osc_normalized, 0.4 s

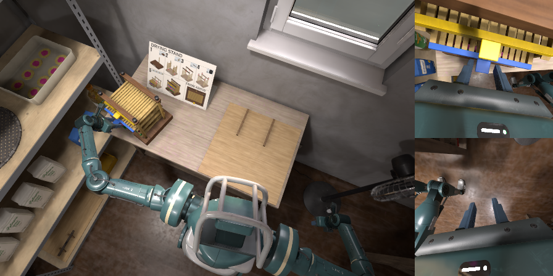R 268 -470 478, -8 8 -99, 31 -95 -10, 36. L 297 728 680, 49 -13 -86, -26 -97 0, 45. Base. Camera 6 66 1850, 33 14 -93, 40 -92 0

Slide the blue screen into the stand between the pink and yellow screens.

[0.000, 0.000, 0.000, 0.000, 0.000, 0.000, 0.35, 0.032, -0.016, -0.006, -0.102, -0.394, 0.000, 0.18, 0.000, 0.000, 0.000]
